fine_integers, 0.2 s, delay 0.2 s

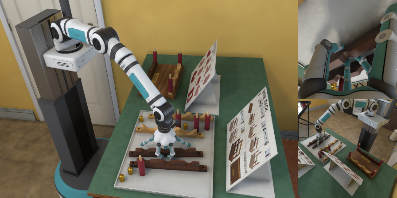R 700 -258 35, 0 0 -100, 33 -94 0, 39, tips 0 -28 146, 111 -36 131, 16 22 146, -16 22 146, -113 -37 129. Base. Camera 1048 -1117 1043, -35 72 -60, 92 38 -7
69999,-25786,3496,-30930,-5269,29,3876,0,-2796,14611,11091,-3553,13112,1594,2223,14645,-1572,2173,14633,-11298,-3661,12898,0,0,0

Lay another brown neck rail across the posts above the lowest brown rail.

69985,-25781,3488,-30924,-5268,34,1666,0,-1539,14614,11289,-3652,12914,1000,1366,14652,-978,1367,14640,-11318,-3708,12886,-2,-3,1
